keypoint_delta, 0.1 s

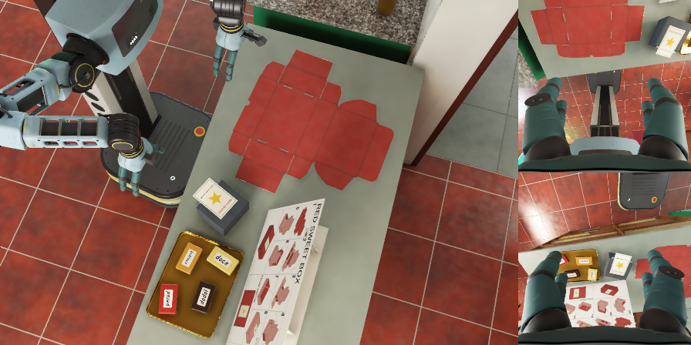R -302 1351 516, 0 100 0, 44 0 90, 112, tips 19 -66 131, 19 66 131, -19 66 131, -19 -66 131. L -68 1278 807, 0 100 0, -44 0 -90, 112, tips 19 66 131, 19 -66 131, -19 -66 131, -19 66 131. Base. Camera 1685, 0 94 35, 100 0 0

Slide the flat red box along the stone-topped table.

R500500500500500500499499500 L500500500499500500499499500 B502523492
